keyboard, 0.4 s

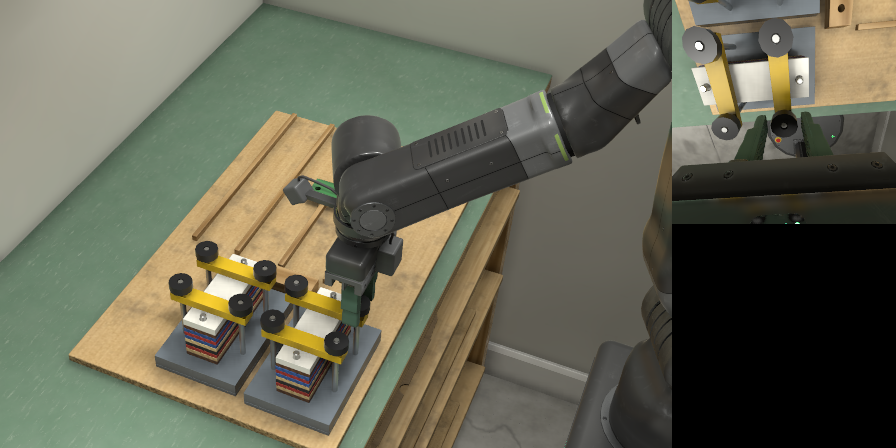R 52 881 844, 0 100 0, 40 0 92, 38. Base. Camera 1008, 2 66 75, 100 -3 0

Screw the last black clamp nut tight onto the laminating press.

> q51
